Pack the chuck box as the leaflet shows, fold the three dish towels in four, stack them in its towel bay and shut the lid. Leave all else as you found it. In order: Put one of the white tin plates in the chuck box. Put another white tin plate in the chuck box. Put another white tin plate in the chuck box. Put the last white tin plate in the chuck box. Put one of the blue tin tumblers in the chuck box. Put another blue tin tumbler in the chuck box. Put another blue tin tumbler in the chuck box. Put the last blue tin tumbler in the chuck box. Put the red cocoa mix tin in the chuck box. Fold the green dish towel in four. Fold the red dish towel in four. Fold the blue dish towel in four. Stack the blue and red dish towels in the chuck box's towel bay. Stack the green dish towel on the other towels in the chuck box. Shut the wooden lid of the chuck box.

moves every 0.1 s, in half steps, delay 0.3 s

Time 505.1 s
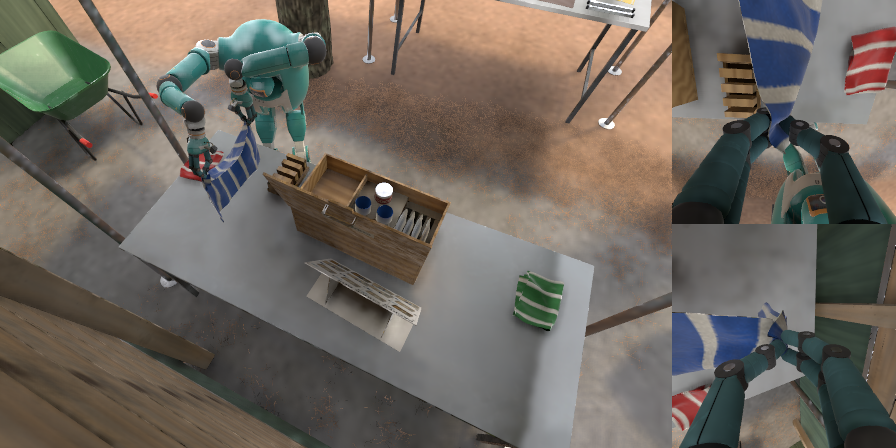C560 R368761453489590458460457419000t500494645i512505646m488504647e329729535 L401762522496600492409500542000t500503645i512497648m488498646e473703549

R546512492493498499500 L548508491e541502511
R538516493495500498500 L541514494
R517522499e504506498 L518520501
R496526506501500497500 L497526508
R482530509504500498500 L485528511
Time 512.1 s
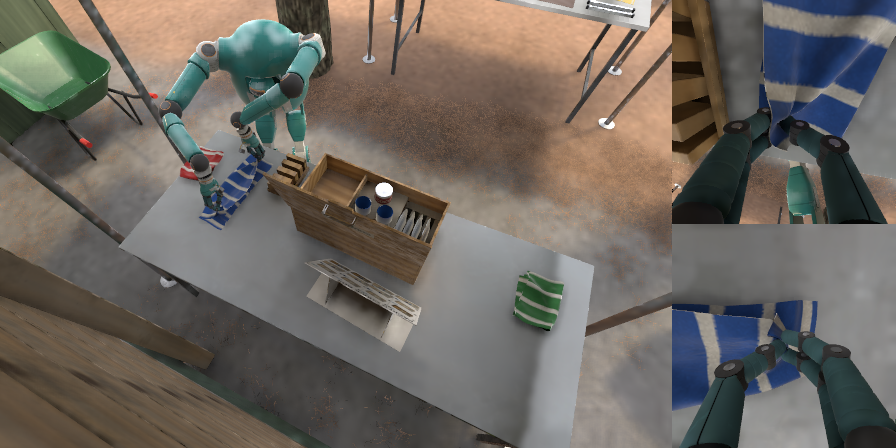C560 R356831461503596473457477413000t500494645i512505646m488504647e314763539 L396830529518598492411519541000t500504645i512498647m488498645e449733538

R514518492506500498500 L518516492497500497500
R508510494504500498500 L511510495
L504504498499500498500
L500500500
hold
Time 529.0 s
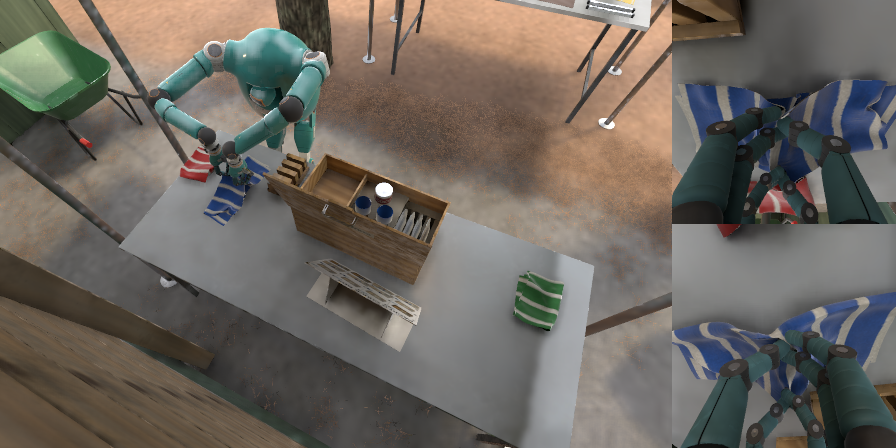C560 R362827505506600496553500585000t500498645i512509646m488502646e300759554 L382825490494600504447500415000t500501643i512489644m488500646e450735508

R498524501493500491500 L499520498
R498524501494500489500 L499520498
R497526500494502489500 L500520497500502500500
R496522498493502491500 L500518497
R497514500e493502511 L500512500
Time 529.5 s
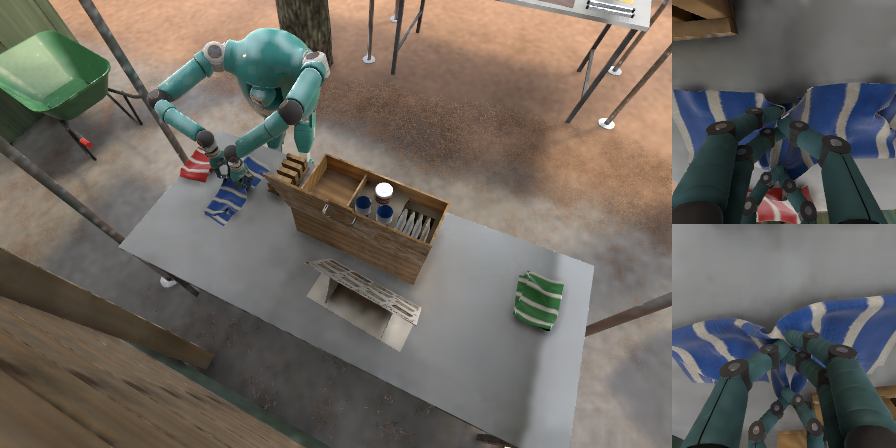C560 R361833505515598490554500584000t500498645i512509646m488502646e296763558 L382831489494600504446500416000t500501643i512489644m488500646e449739507

hold
L500500500498500501500
hold
hold
hold
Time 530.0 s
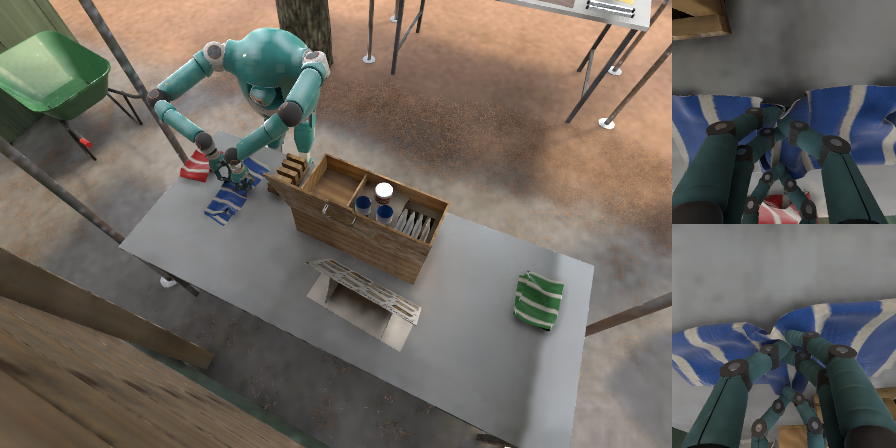C560 R361837505520597487555500584000t500498645i512509646m488502646e294765561 L382834489494600504446500416000t500501643i512489644m488500646e448741507

hold
R503500500
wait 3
L500498500t500491495i500505498m500510495
Lt500503499i500498500m500497498
Lt500520502i500486502m500485500
Lt500527503i500480503m500472501
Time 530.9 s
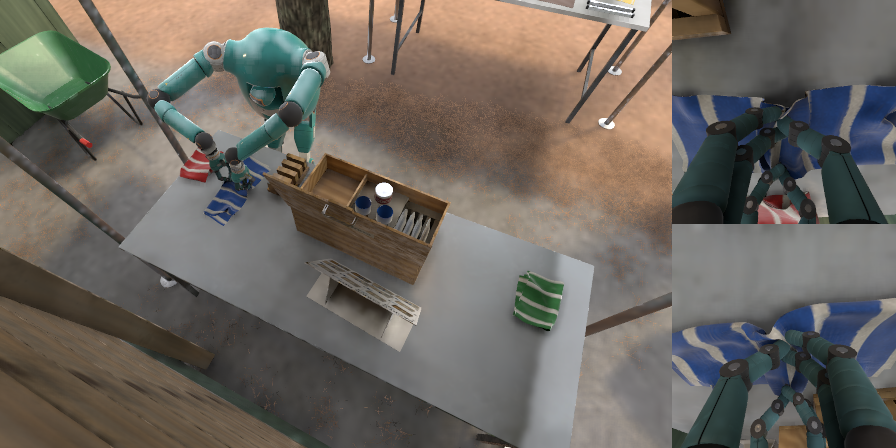C560 R361837505520597487555500584000t500498645i512509646m488502646e294765561 L382834489494600504446500416000t500501643i512489644m488500646e448741507

Li500482502m500476502
Lt500517501m500480501
hold
hold
hold
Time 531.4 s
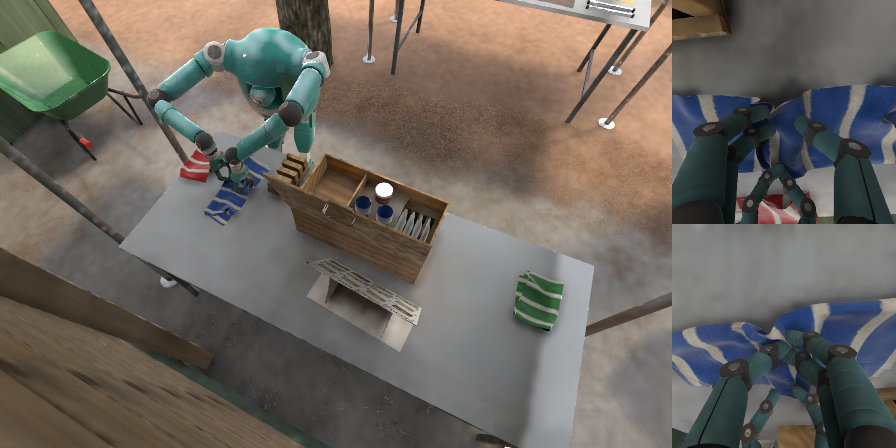C560 R361837505520597487555500584000t500498645i512509646m488502646e294765561 L382834489494600504446500416030t500524645i512473647m488479647e448741507

hold
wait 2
L500498500
L498494501499500498500
L497490502
L495488504499500496500
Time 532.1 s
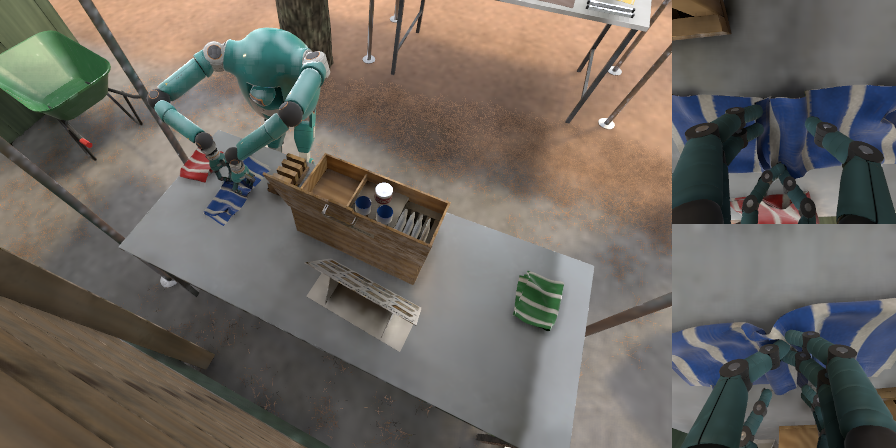C560 R361837505520597487555500584000t500498645i512509646m488502646e294765561 L382834489494600504446500416046t500532645i512469647m488469647e448741507

L492486503499500496500
L490490503496500495500
L488496507496500495500
L486502508496500495500
L488504504498500497500
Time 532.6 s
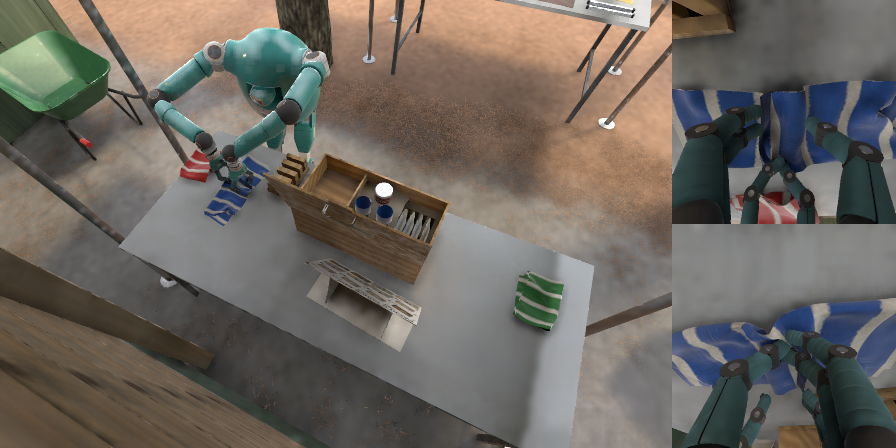C560 R361837505520597487555500584000t500498645i512509646m488502646e294765561 L381831490497600502446500416046t500532645i512469647m488469647e447739508

L494504502
hold
hold
L500502500t500502500i500498500m500498500
L498506501t500510500i500490500m500489500
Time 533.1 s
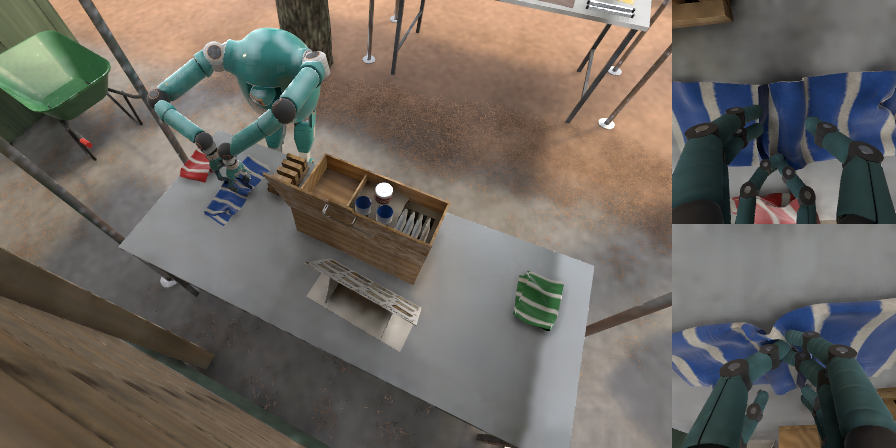C560 R361837505520597487555500584000t500498645i512509646m488502646e294765561 L378831491500600500446500416046t500532645i512469647m488469647e442739510

L500508503500498500500t500513500i500486500m500486500
L501508502
L501508502500498500500
L498508501
L498508501500498500500i500499500
L500506500t500501500
